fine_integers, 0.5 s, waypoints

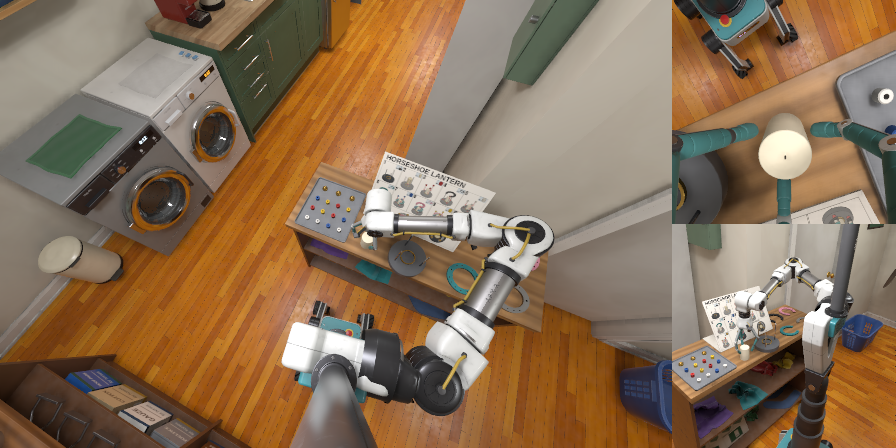R 448 -25 64, 0 0 -100, 90 44 0, 63, tips 0 -37 199, 33 19 200, -33 19 200. Base. Camera 61 9 1009, 40 11 -91, 25 -97 0
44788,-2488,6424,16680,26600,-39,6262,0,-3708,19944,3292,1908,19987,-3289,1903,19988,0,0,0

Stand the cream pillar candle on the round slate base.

44796,-2483,6431,16538,26705,-7,3075,0,-902,19301,-128,-74,18998,68,-33,19005,-51,-54,9
